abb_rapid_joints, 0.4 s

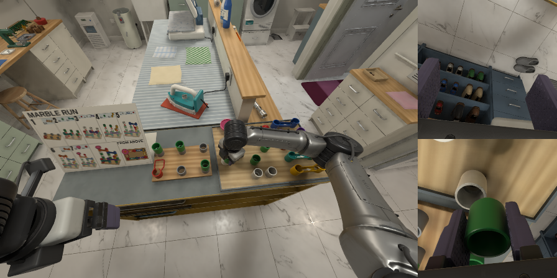R joints 62 44 -72 117 72 -97 141, 443 -182 109, -1 0 -100, -95 -31 1, 39. L joints 107 55 -79 142 116 -98 89, 300 205 339, 0 0 -100, 0 -100 0, 94. Torso joints 401. Base. Head -18 57. Camera 226 -21 656, 51 -17 -84, -31 -95 0
T_ROB_R: MoveAbsJ [62.2,44.1,-72.0,117.5,71.9,-97.1,141.0], vmax, fine, tool0;
T_ROB_R: g_MoveTo 39.1;
T_ROB_L: MoveAbsJ [107.4,55.4,-79.0,141.6,116.2,-97.5,88.9], vmax, fine, tool0;
T_ROB_L: g_MoveTo 94.0;
Set_torso [400.9];
Set_base [0.0,0.0,0.0];
Set_head [-17.9,57.5];

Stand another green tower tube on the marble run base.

T_ROB_R: MoveAbsJ [67.0,31.0,-73.2,97.7,71.2,-96.8,134.6], vmax, fine, tool0;
T_ROB_R: g_MoveTo 29.4;
Set_base [0.0,0.2,0.0];
